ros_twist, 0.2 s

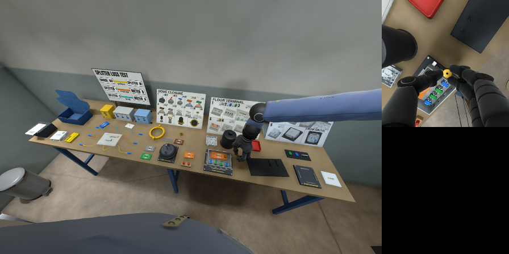R 633 -134 109, 1 0 -100, -73 -68 -1, 10, tips 0 -16 176, 15 18 178, -15 16 178. Base. Camera 133 19 847, 64 22 -74, 32 -95 0

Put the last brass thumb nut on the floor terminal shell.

twist: {linear: {x: -0.004, y: 0.091, z: 0.000}, angular: {x: -0.01, y: 0.00, z: 0.71}}
gripper: {position: 0.000}
thumb: {thumb_x: 0.000, thumb_y: 0.000, thumb_z: 0.000}
index: {index_x: 0.000, index_y: 0.000, index_z: 0.000}
middle: {middle_x: 0.000, middle_y: 0.000, middle_z: 0.000}
cmd_vel: {linear: {x: 0.000, y: 0.000}, angular: {z: 0.00}}
